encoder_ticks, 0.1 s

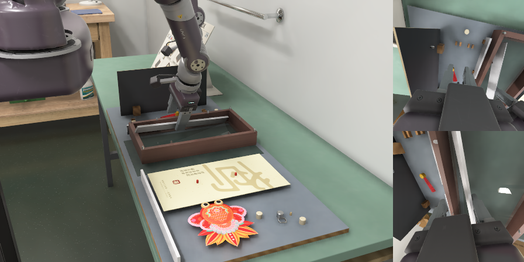R joints -38 61 46 42 50 31 -12, 385 175 67, -13 40 -91, 8 -91 -41, 61. L joints 15 63 10 87 0 19 -15, 476 300 109, 1 0 -100, 0 -100 0, 26. Torso joints 829. Base. Camera 100 -819 524, 30 85 -44, 94 -33 0
1616,2745,2576,2529,2614,2401,1912,61,2218,2763,2167,3037,2053,2268,1874,26,829,0,0,2048

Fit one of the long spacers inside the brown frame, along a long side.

1631,2762,2548,2523,2581,2460,1908,52,2218,2764,2168,3037,2053,2267,1873,26,829,0,0,2048
